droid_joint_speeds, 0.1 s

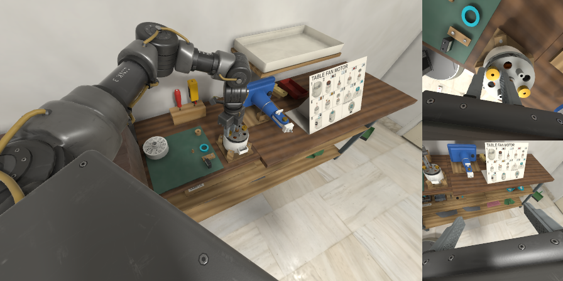R joints 6 83 29 139 -65 2 -92, 450 -378 440, 72 42 -56, 66 -66 35, 110. L joints 91 27 -110 84 -71 3 46, 575 242 145, 0 0 -100, 98 -20 0, 29. Torso joints 823. Base. Head 33 52. Camera 114 41 712, 52 34 -79, 54 -84 0

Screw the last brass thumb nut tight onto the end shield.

[0.00, 0.00, -0.02, 0.00, 0.01, -0.01, 0.00, 0.00, 0.02, -0.02, -0.06, 0.01, 0.04, 0.01, 2.08, 0.73, 0.003, 0.000, 0.000, 0.00, 0.00, 0.00]
